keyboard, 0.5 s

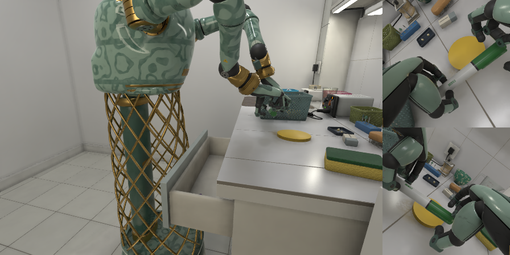R 247 134 587, 29 94 19, 95 -25 -21, 26, tips 13 13 91, 13 66 91, 5 36 62. L 263 140 674, -31 95 -6, -94 -29 17, 4, tips 14 -26 90, 16 -49 91, 6 -38 53. Camera 957, 0 28 96, 100 1 0

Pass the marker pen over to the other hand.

R> x9 thumb 0 5 0 index 0 -9 0 L> x4
